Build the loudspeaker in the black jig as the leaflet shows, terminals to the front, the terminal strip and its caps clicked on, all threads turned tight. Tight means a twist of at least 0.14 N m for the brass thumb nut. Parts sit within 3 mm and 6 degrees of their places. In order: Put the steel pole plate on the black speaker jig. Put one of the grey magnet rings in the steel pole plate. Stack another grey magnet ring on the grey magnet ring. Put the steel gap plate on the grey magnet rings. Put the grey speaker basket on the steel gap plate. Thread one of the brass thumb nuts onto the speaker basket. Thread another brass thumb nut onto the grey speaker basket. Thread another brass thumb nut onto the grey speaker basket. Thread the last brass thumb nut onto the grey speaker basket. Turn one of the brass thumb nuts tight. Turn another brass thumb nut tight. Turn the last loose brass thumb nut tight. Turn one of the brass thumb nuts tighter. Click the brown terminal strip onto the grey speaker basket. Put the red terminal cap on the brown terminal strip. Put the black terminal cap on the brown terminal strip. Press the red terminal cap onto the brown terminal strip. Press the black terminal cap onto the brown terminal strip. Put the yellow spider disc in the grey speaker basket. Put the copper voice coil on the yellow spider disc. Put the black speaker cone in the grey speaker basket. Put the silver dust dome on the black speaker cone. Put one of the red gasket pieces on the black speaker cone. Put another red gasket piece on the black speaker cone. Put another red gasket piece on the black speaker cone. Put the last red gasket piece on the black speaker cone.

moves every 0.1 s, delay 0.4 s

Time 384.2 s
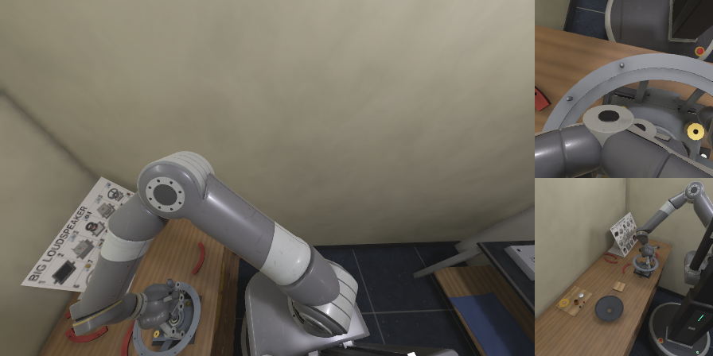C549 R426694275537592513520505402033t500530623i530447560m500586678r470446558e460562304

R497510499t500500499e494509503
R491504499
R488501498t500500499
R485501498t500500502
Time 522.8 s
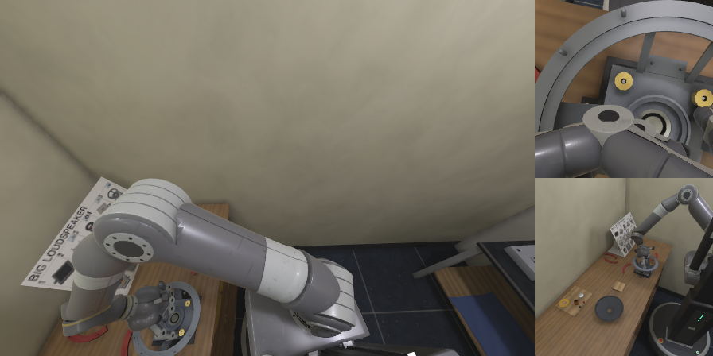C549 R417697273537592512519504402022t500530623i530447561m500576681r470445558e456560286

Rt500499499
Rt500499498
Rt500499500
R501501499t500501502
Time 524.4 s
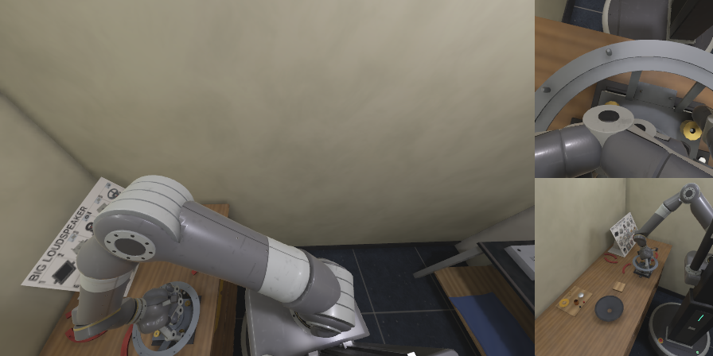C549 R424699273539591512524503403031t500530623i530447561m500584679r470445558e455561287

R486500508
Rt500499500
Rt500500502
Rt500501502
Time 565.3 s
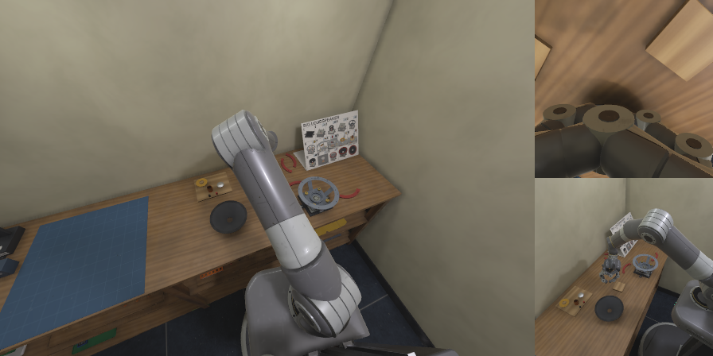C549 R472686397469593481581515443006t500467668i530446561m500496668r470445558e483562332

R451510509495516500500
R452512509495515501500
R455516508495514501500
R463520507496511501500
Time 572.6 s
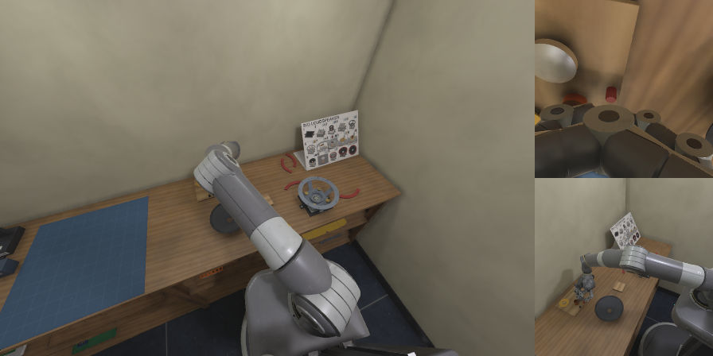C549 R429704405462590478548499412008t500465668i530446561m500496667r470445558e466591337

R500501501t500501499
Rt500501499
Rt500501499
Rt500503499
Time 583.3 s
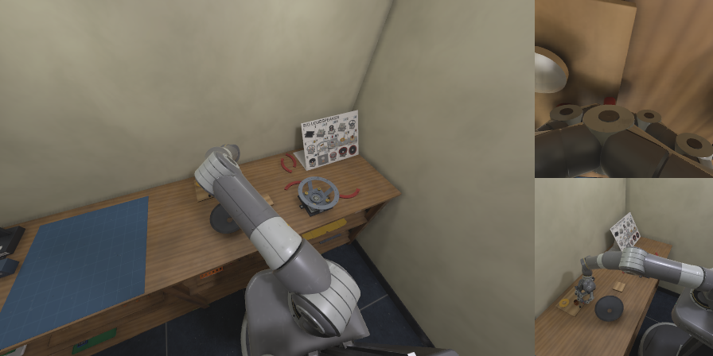C549 R428708404462590477548498412001t500473667i530446561m500498668r470445558e466592337

R500499499
R500496499
R500491500e497497496
R500489501m500497499e498495495
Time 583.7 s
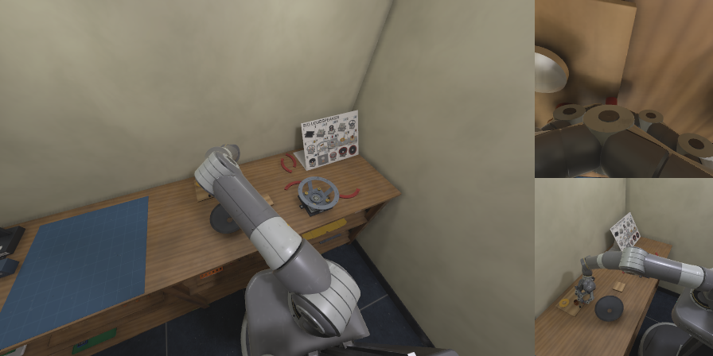C549 R428708404462590477548498412001t500474669i530446561m500499668r470445558e466592337

R499493500m500499500
hold
hold
Rt500497500
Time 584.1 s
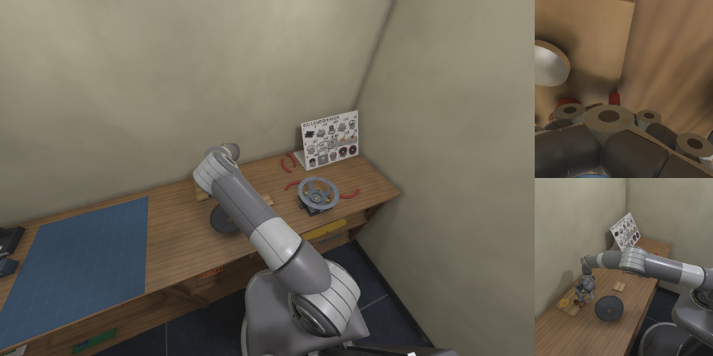C549 R428705404462590477548498412000t500475669i530446561m500496667r470445558e465591336

hold
hold
Rt500497500
Rt500497500
Rt500496500
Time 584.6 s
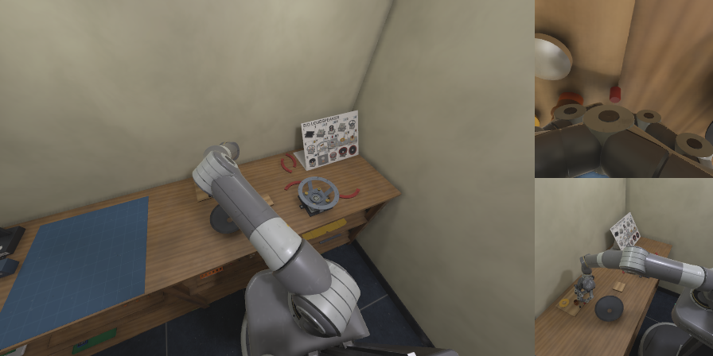C549 R428704404462590477548498412000t500473670i530446561m500496667r470445558e466591336

Rt500495501
Rt500494502
hold
Rt500498500
Rt500498499
Rt500497499
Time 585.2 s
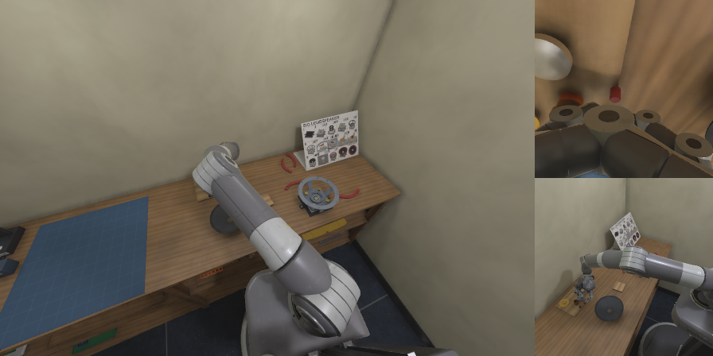C549 R428704404462590477548498412005t500468670i530446561m500496667r470445558e466591336

Rt500502498
R501501498501500500500t500503498
R501502497502500501500
hold
hold
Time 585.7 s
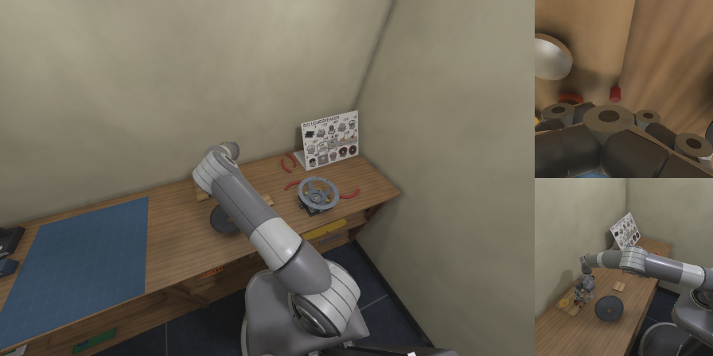C549 R428704404462590477548498412009t500464670i530446561m500496667r470445558e466591336

hold
Rt500495501m500504504
Rt500502500
hold
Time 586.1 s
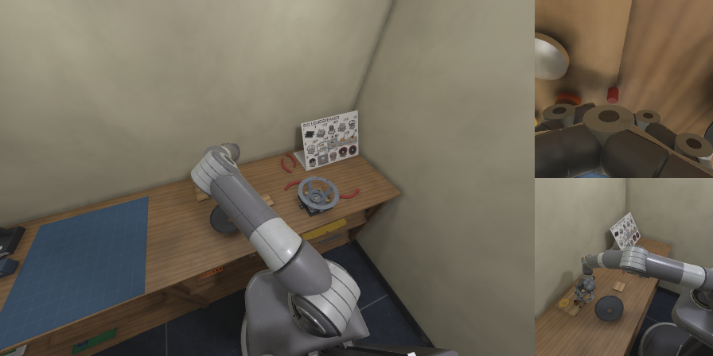C549 R428705403461590479548500412006t500466669i530446561m500496667r470445558e465589335

hold
hold
hold
hold
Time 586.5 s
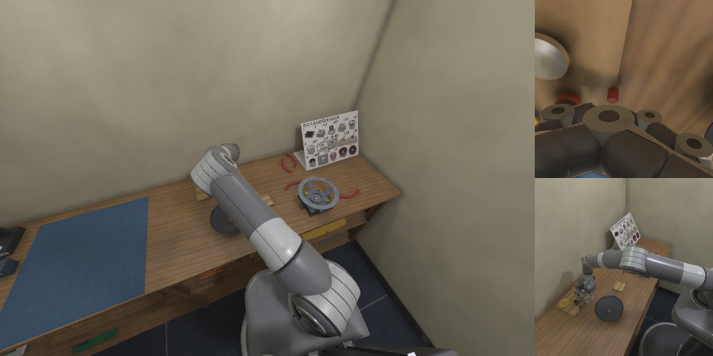C549 R428705403462590479548500412009t500467669i530446561m500499671r470445558e465589335

R500500499
hold
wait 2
R501504500t500499499
R501508500
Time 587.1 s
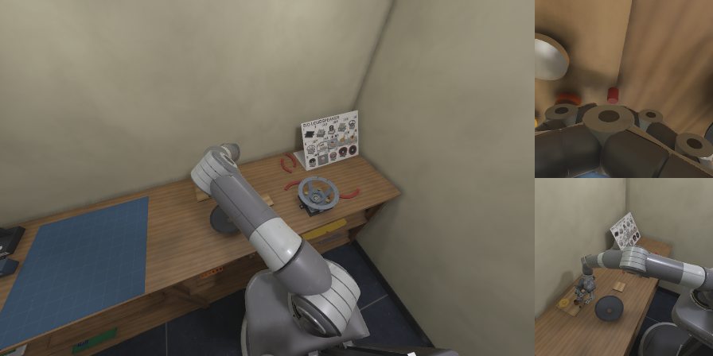C549 R428705403462590479548500412008t500468669i530446561m500500671r470445558e465589335

R501507501
R500503502
R499500502t500500499
R498500502t500501499
hold
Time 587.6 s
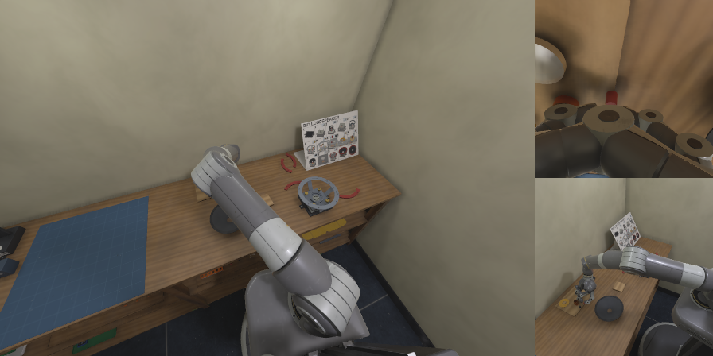C549 R428707403462590479548500412008t500468668i530446561m500500671r470445558e465591336

Rt500501499
Rt500501499
Rt500501499
Rt500501499
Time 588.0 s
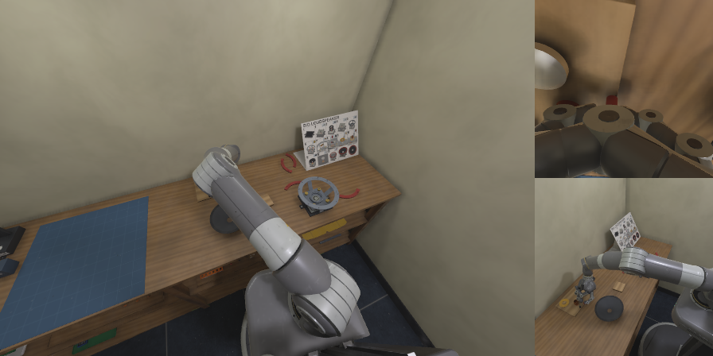C549 R428707404462590479548500412008t500468667i530446561m500500671r470445558e465592336

Rt500501499
Rt500503499m500499499
hold
Rt500502500
Rm500499499
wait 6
R500500500499499499500
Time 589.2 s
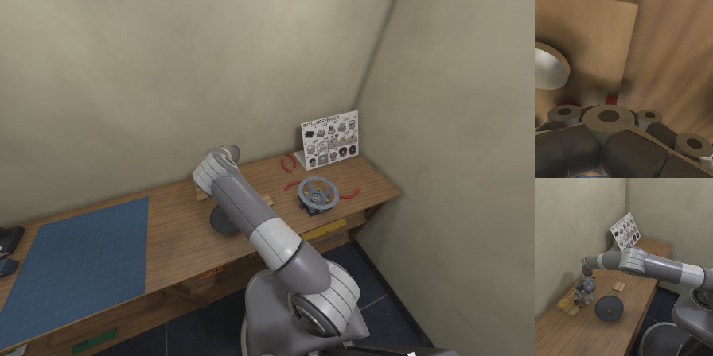C549 R428707404462590479548500412003t500472665i530446561m500498669r470445558e465592336

R500500501498499498500
R500501501497499498500
R500501500497498499500
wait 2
Rt500499501
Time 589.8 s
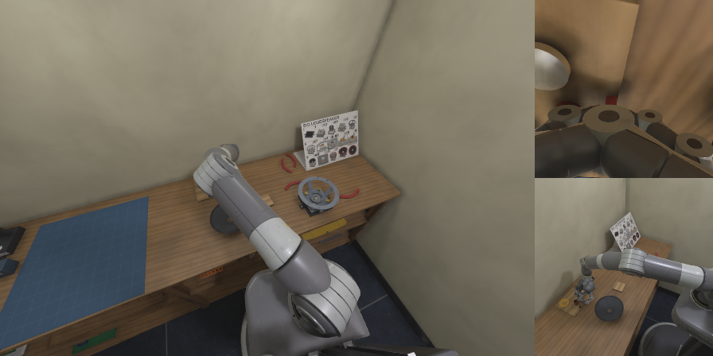C549 R428708404464590476549496413002t500472665i530446561m500498669r470445558e465594337

hold
Rt500504500
Rt500502501
Rt500503501
Rt500503501
Rm500499499
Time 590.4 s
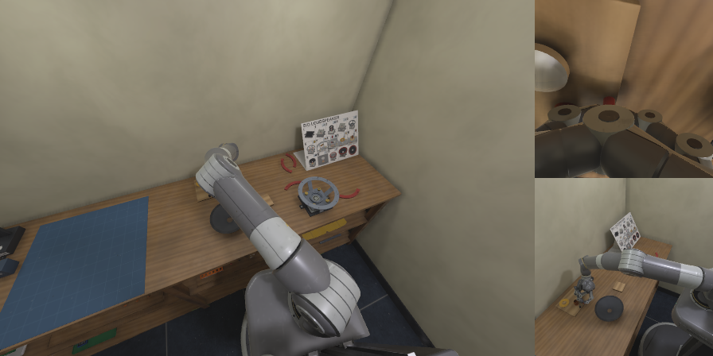C549 R428708404464590474550495414003t500472666i530446561m500498669r470445558e466595338

Rt500503500
hold
hold
hold
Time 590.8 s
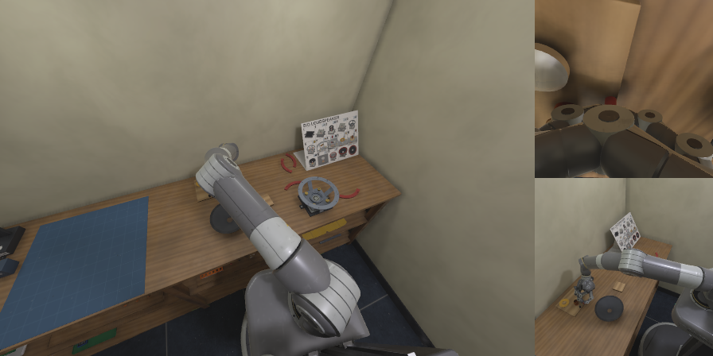C549 R428708404464590474550495414000t500475667i530446561m500498669r470445558e466595338

Rm500497498
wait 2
Rt500498502m500498499
Rt500499502m500497499
Rt500500502m500498499
Rm500499499
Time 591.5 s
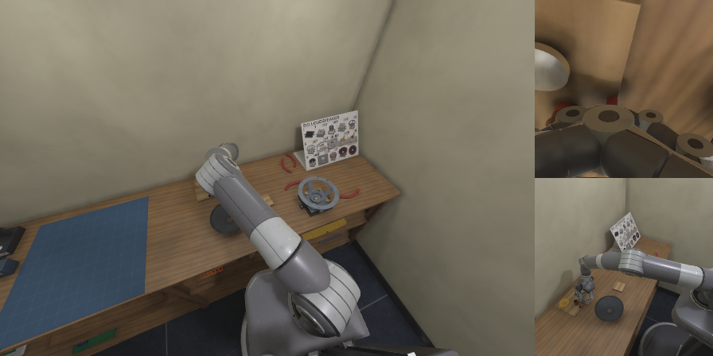C549 R428707404464590474550495414000t500477667i530446561m500499669r470445558e466595338

Rt500500502m500499499
Rt500499502
Rt500497502
Rt500495502
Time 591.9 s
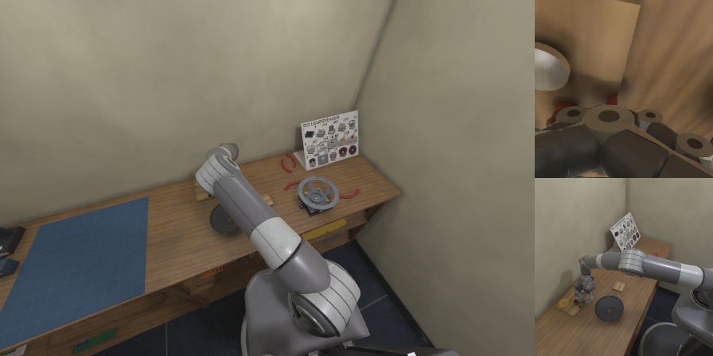C549 R428707404464590474550495414000t500478669i530446561m500499670r470445558e466595338

Rt500494503
Rt500493503
R500501500t500494502m500498499
Rm500497499
Rt500499499
Rm500499500
